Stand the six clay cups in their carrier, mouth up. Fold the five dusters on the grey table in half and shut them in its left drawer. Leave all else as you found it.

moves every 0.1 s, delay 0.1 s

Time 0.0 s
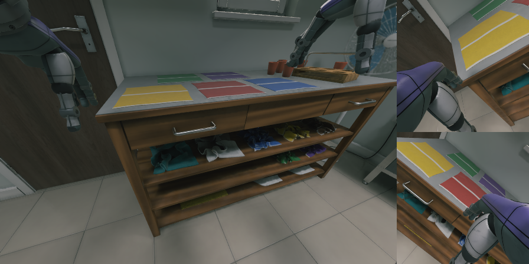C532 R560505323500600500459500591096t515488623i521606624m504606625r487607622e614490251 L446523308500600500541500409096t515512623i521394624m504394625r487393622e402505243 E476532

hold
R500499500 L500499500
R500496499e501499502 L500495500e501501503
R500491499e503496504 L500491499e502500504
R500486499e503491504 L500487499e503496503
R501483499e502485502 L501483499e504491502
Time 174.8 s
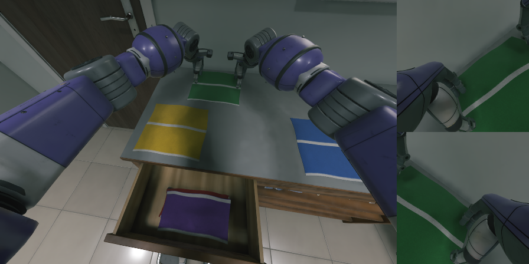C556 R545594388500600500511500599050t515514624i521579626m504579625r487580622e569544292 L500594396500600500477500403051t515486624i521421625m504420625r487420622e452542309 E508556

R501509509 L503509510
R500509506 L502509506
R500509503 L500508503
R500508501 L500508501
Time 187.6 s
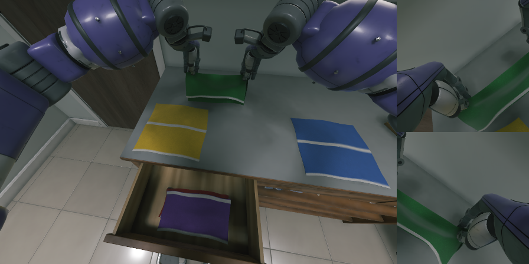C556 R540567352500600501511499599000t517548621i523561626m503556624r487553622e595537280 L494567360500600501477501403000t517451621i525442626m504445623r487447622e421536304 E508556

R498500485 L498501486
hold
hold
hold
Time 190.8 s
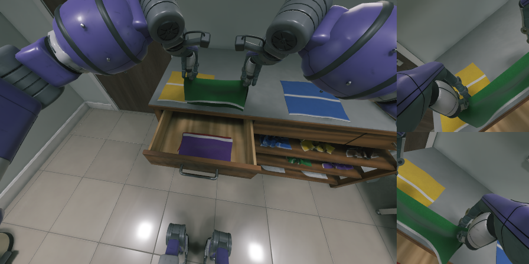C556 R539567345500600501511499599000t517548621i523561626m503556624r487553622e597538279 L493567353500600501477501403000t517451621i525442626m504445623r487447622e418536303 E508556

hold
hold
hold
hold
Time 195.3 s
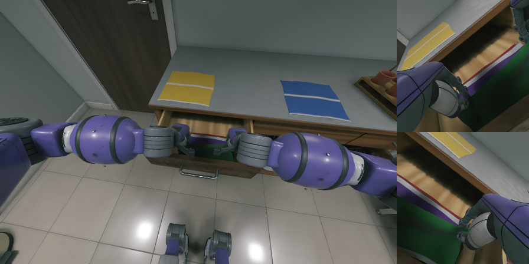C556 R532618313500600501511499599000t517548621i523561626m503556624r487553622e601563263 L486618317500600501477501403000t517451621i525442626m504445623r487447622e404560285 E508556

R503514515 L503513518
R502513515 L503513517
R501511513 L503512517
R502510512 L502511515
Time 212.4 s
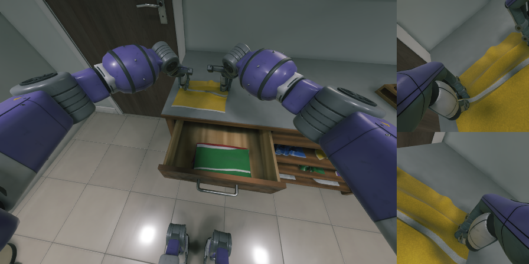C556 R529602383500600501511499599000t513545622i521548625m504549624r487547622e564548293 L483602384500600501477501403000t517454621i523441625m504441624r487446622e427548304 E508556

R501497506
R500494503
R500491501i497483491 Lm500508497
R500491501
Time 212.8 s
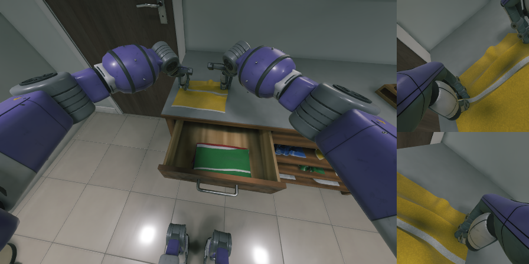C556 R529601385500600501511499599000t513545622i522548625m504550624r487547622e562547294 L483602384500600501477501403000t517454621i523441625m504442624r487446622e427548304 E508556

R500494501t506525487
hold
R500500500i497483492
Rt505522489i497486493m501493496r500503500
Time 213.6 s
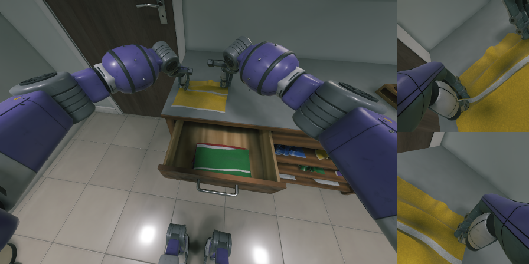C556 R529598384500600501511499599000t513545622i523550625m503551625r487552622e563546294 L483602384500600501477501403000t517454621i523441625m504442624r487446622e427547304 E508556

R497497490500499500500t500491502i500507501m499505501r500503500 L500496500
R496497490500499500500t500489501i500511501m500508500r500506500 L500495500i497518493
R497497491t500488501i499511500m501510500r500509500 L500495500t502479489
R498498494t501485501i499515500m501513500r500515500 L500495500m500507497
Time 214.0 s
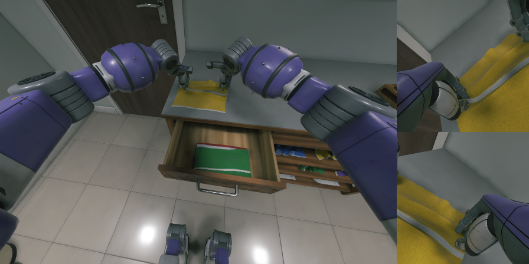C556 R528597380500600502510498600012t514534623i523560626m503560625r487560622e567547292 L483600384500600501477501403000t516454621i521441625m504443624r487446622e427547304 E508556

Rt501483500i499516499m500516500r500517500 L500495501r500501500
Rm500512500r500511500 L500496501
Rr500506500 L500496500i501519492m501507497
Rt500498501
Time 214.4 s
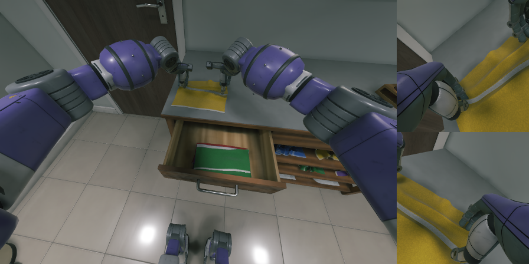C556 R527596379500600502510498600047t515516624i522577625m504578626r487577622e569547292 L483599384500600501477501403000t515454621i520441625m503444624r487447622e426546304 E508556

hold
Li496518493
hold
Lm501508497
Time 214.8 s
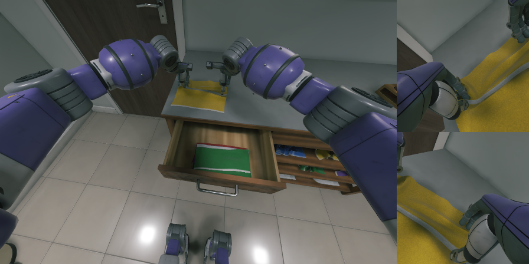C556 R527596379500600502510498600049t515515625i522578625m504579626r487579622e569547292 L483598384500600501477501403000t515453621i521442625m504443624r487447622e426546304 E508556

Lt504479489r500501500
Li500519492
hold
R500502500
R498509498e500501500 Lt505478489
R497515497
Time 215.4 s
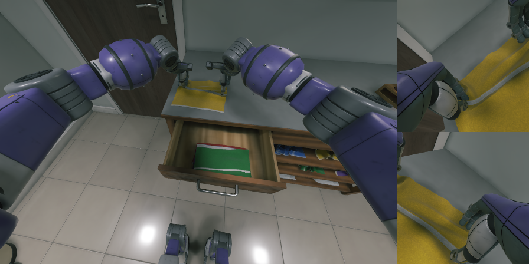C556 R527597379500600502510498600049t515515625i522578625m504579626r487579622e569547292 L483598384500600501477501403000t514453621i520442626m504443625r487448622e426546304 E508556

R499512498 Lm500509496
R500508499
R500506499
R500505500 Lr500501500
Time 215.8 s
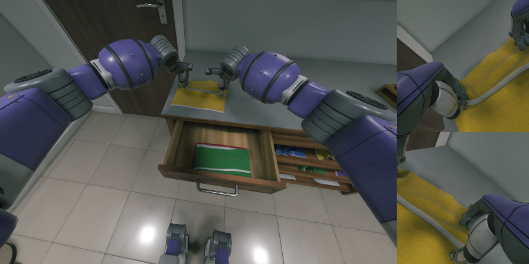C556 R527601378500600502510498600049t515515625i522578625m504579626r487579622e568548291 L483598384500600501477501403000t514453621i520442626m504443625r487448622e426546304 E508556

R500504500
Rt501500499
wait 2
Rt501504500i499497500m500497500r500497500
Rt501508500i499496500r500494500
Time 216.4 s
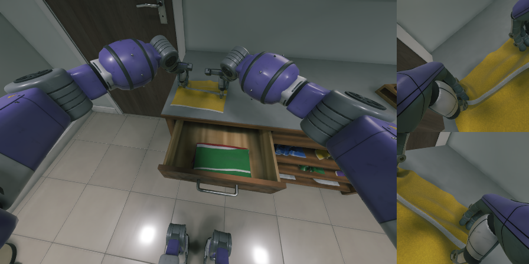C556 R527601379500600502510498600049t514514624i521578625m504578626r487578622e568549291 L483598384500600501477501403000t514453621i520442626m504443625r487449622e426546304 E508556

Rt502520497i499490498m500494498
Rt503531493i500484497m501490498r500496500
Rt503530492i500485497m501490498r500496500
Rt502518495i500489498m500492499r500494500
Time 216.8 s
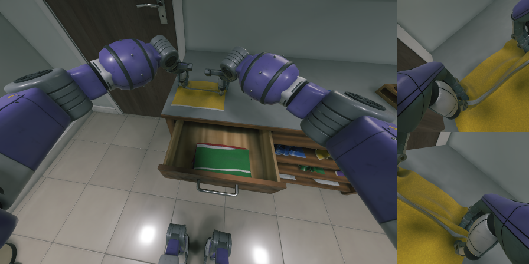C556 R527602379500600502510498600016t516537620i521565623m504571624r487572622e568549291 L483598384500600501477501403000t514453621i520442626m504443625r487449622e426546304 E508556

Rt500501501i500496500m500494500r500493500
Rt499496502i500499500m500497500
Rt499489504i500503501m500501501r500500499
Rt499483505i500508502m500503501r500504500
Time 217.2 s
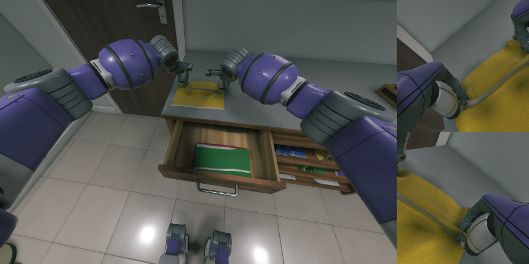C556 R527602379500600502510498600005t516543619i521560623m504565624r487565622e568549291 L483598384500600501477501403000t514453621i520442626m504443625r487449622e426546304 E508556

Rt499483504i500509502m500504501r500505500
Rt499487503m500505502
Rt499488502i500505501
Rt499488502i501504501
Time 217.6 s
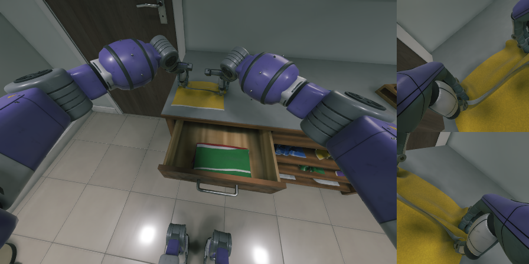C556 R527602379500600502510498600024t516530623i521569625m504569625r487570622e568549291 L483598384500600501477501403000t514453621i520442626m504443625r487449622e426546304 E508556

Rt499488502i500501500m499503501
Rt499489502i500499500
Rt499489502
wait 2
Rt500493501i500498500m501499500r500499500
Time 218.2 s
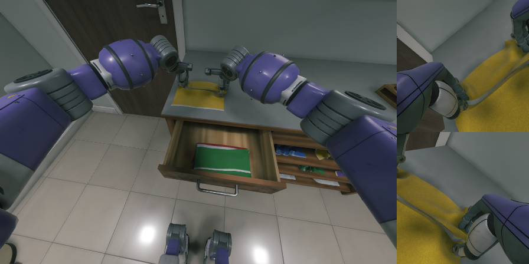C556 R527601379500600502510498600030t515525624i521569626m503571626r487570622e568549291 L483598384500600501477501403000t514453621i520442626m504443625r487449622e426546304 E508556

Rt500500499r500495500
Rt501512497i500493498m501495498r500494500
Rt502522493i500488496m500492497
Rt503527491i500486496m500491497
Rt502518494r500498500
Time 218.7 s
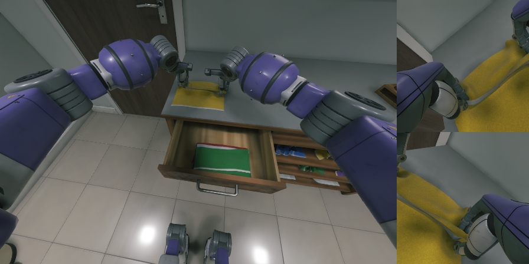C556 R527602378500600502510498600015t516534622i521562623m504567624r487565622e568549291 L483598384500600501477501403000t514453621i520442626m504443625r487449622e426546304 E508556

Rt501508498i499495499m500496500r500497500
Rt501511496i499492498m500496500r500496500
Ri499491497m500496500
Rt502513494i500489496m500495499r500497500
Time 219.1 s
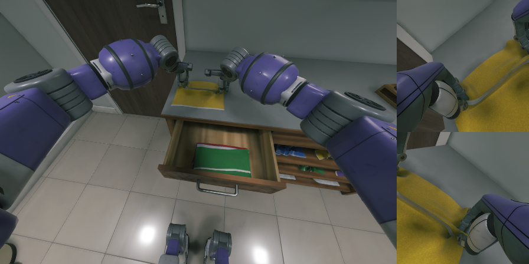C556 R527602379500600502510498600001t516544620i521559623m504561623r487561622e568549291 L483598384500600501477501403000t514453621i520442626m504443625r487449622e426546304 E508556

Rt502514494i500488496r500497500
Rt502517492i500486495m500495498
Rt502518492i499485495r500498500
Rt502519491m500495498
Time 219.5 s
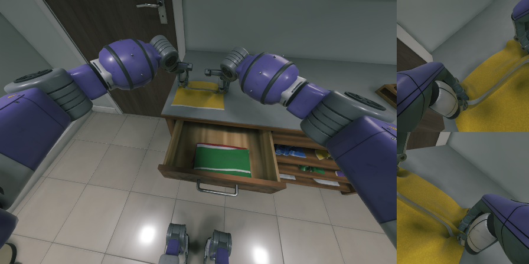C556 R527602379500600502510498600000t516545620i522558624m504558623r487557622e568549291 L483598384500600501477501403000t514453621i520442626m504443625r487449622e426546304 E508556

Ri499484494m500494498r500498500
Rt502520491
Ri499483493m501494498r500498500
Rt502520490m501494498
Rt503521489m501493497r500498500
Ri497483493
R500500500
R500496500 L500499501
R501492500 L500498501
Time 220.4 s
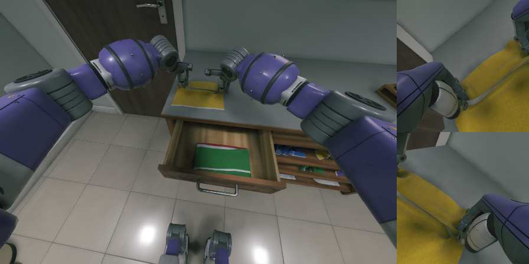C556 R527602379500600502510498600000t516545621i523558625m505557624r487553622e568549291 L483598384500600501477501403000t514453621i520442626m504443625r487449622e426546304 E508556

R500488500i497483493 L500497500
R500486500 L500495499
R500483500i498483493 L500491500
R500481501m500493497 L500486500
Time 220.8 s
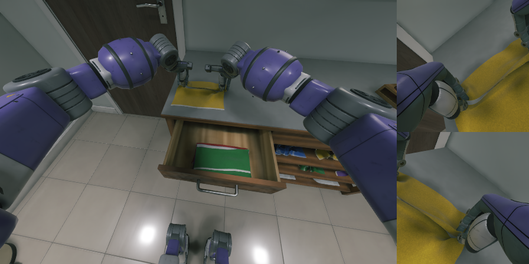C556 R527597378500600502510498600000t515545621i521557625m505557624r487553622e569547292 L483597384500600501477501403000t514453621i520442626m504443625r487449622e426545304 E508556

R500479501 L500481500
R499477500t503522489r500499500 L500477500
R500476500i498483493 L500475500
R500477500e503486502 L500475500e498485502
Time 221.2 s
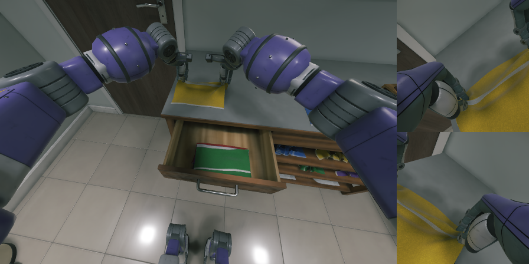C556 R527589378500600502510498600000t515545621i522557625m504556624r487553622e570543292 L483589384500600501477501403000t514453621i520442626m504443625r487449622e425542305 E508556

R500477500i498482493m500493497 L500475500
R500478500 L500477500
R500480500m500492497 L500479500
R500480500r500499500 L500480500
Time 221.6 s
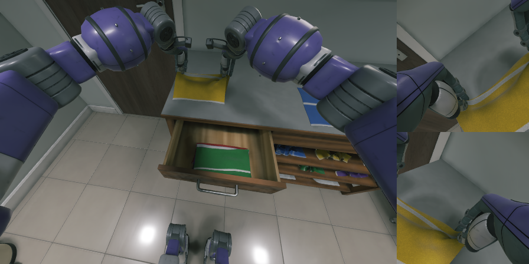C556 R527579378500600502510498600000t515546621i524556625m504556624r487552622e571538293 L483579384500600501477501403000t514453621i520442626m504443625r487449622e425537306 E508556

R500480500t503522488i496483492 L500481500
R500480500 L500480500
R500481500 L500480500
R500486500t504522489 L500486500
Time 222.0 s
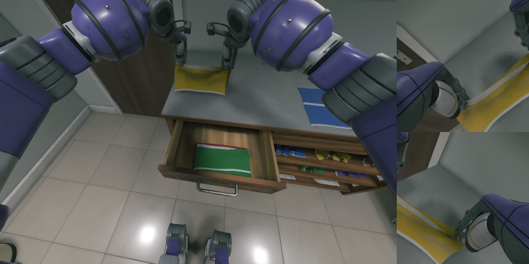C556 R527571378500600502510498600000t515546621i522556625m504555624r487552622e570534294 L483571384500600501477501403000t514453621i520442626m504443625r487449622e425533306 E508556

hold
hold
Ri498482492m501492497
Rt504522488r500499500
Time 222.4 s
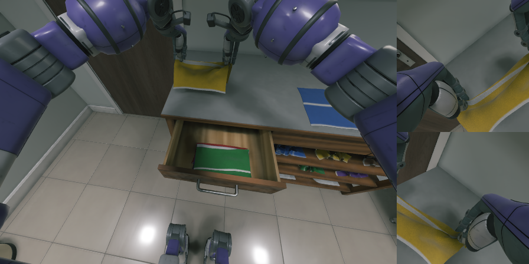C556 R527567378500600502510498600000t515546621i522556625m504556624r487551622e570533294 L483567384500600501477501403000t514453621i520442626m504443625r487449622e425532306 E508556

Ri496482492
Rt504523488i493485493m501491496
hold
Ri497483493
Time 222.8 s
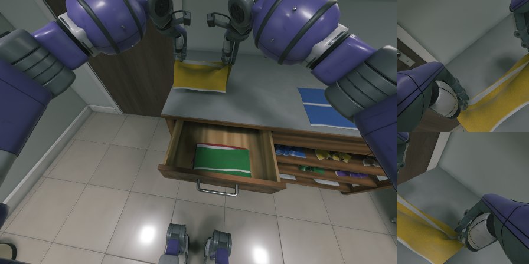C556 R526567378500600502510498600000t513547621i522554625m504556625r487551622e570533294 L483567384500600501477501403000t514453621i520442626m504443625r487449622e425532306 E508556

Ri500482492
Rt508523488
Rr500499500 Li500520491
hold
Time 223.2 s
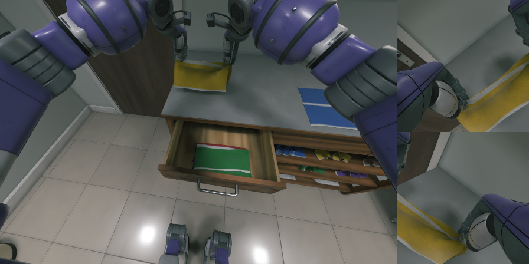C556 R526567378500600502510498600000t510547621i517555625m504557626r487551622e570533294 L483567384500600501477501403000t514453621i520442626m504443625r487449622e425532306 E508556

hold
R501500500 Li495519492m501509496
Lt503478488
hold
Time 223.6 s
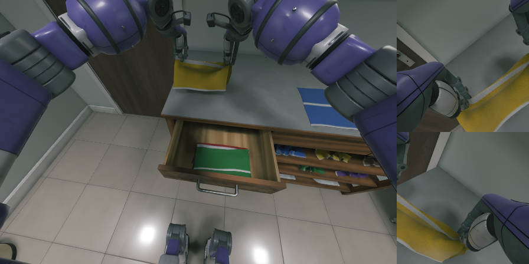C556 R526567378500600502510498600000t510547621i517555625m504557626r487550622e570533294 L483567384500600501477501403000t516452621i524442626m504444625r487449622e425532306 E508556

Li499521491
hold
hold
Lt505478488m501510495 B498499500
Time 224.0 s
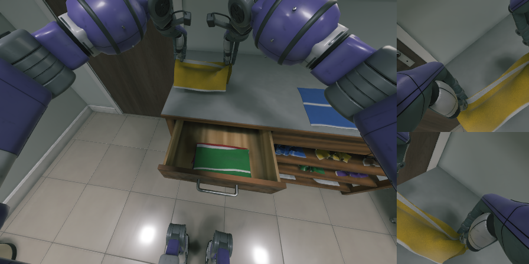C556 R526567378500600502510498600000t510547621i518555625m504557626r487550622e570533294 L483567384500600501477501403000t514452621i517441626m504443625r487449622e425532306 E508556

B492493500
B482485500
B474477500
B472476500
